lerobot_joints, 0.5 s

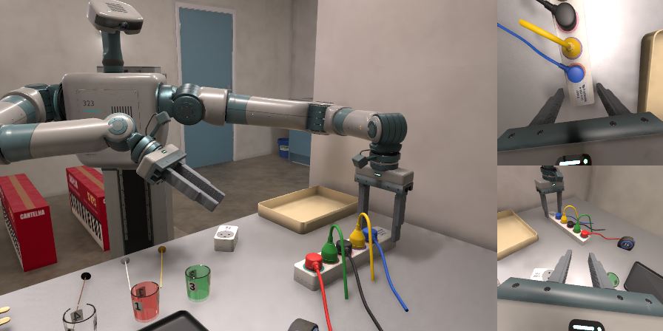R joints 83 -2 -87 101 -128 45 39, 503 357 160, 19 82 -55, 97 -23 0, 41. L joints -18 84 23 84 -98 95 -60, 413 760 48, -3 3 -100, -78 -62 0, 80. Torso joints 665. Camera 1252 425 438, -97 1 -26, 1 100 0
{"right_j1.pos": 83.4, "right_j2.pos": -2.1, "right_j3.pos": -87.4, "right_j4.pos": 101.4, "right_j5.pos": -128.1, "right_j6.pos": 44.7, "right_j7.pos": 39.3, "right_grip.pos": 32, "left_j1.pos": -18.3, "left_j2.pos": 84.0, "left_j3.pos": 23.0, "left_j4.pos": 83.8, "left_j5.pos": -98.2, "left_j6.pos": 94.9, "left_j7.pos": -60.2, "left_grip.pos": 62, "t1.pos": 665.4}

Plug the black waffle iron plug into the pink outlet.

{"right_j1.pos": 83.2, "right_j2.pos": -2.1, "right_j3.pos": -87.6, "right_j4.pos": 101.4, "right_j5.pos": -128.4, "right_j6.pos": 44.6, "right_j7.pos": 39.3, "right_grip.pos": 32, "left_j1.pos": -20.1, "left_j2.pos": 83.8, "left_j3.pos": 19.6, "left_j4.pos": 84.1, "left_j5.pos": -98.3, "left_j6.pos": 89.9, "left_j7.pos": -59.2, "left_grip.pos": 62, "t1.pos": 668.1}
